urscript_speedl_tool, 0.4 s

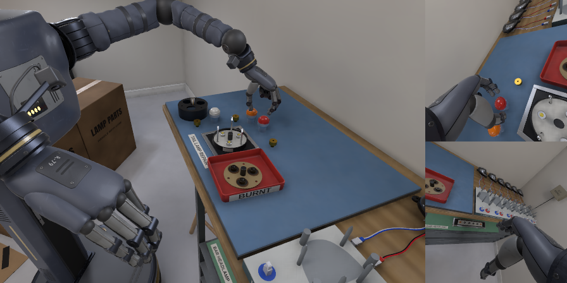R -132 289 195, 0 100 0, 98 0 -18, 96, tips 15 -12 123, 21 106 124, 4 106 125, -13 107 122, -28 104 102. L 159 388 712, -1 100 0, -96 -1 26, 45, tips 15 -17 124, 24 -77 125, 6 -77 125, -10 -41 66, -21 -39 60. Base. Camera 497, 1 59 81, 100 -1 0

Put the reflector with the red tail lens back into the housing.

speedl(in_tool([0.000, 0.000, 0.000, 0.00, 0.00, 0.00]), a=5) # right
rq_move(0) # right
set_thumb([0.000, 0.000, 0.000]) # right
set_index([0.000, 0.000, 0.000]) # right
set_middle([0.000, 0.000, 0.000]) # right
set_ring([0.000, 0.000, 0.000]) # right
set_little([0.000, 0.000, 0.000]) # right
speedl(in_tool([-0.037, -0.032, 0.026, 0.00, -0.01, 0.07]), a=5) # left
rq_move(136) # left
set_thumb([0.000, 0.000, 0.000]) # left
set_index([0.000, 0.000, 0.000]) # left
set_middle([0.000, 0.000, 0.000]) # left
set_ring([0.000, 0.000, 0.000]) # left
set_little([0.000, 0.000, 0.000]) # left
set_base([0.000, 0.000, 0.000])
